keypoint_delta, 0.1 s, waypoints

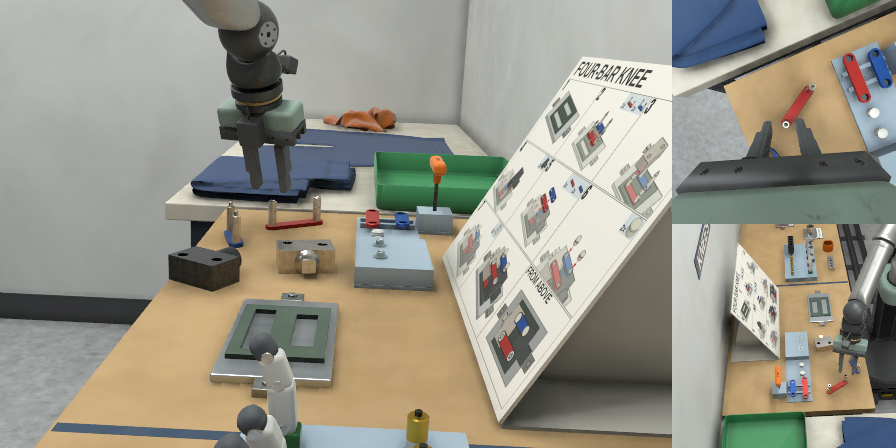R -87 210 1046, 11 94 32, 94 1 -34, 34. Camera 282, 1 25 97, 100 -4 0

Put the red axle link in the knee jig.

R498501503502500500502499499
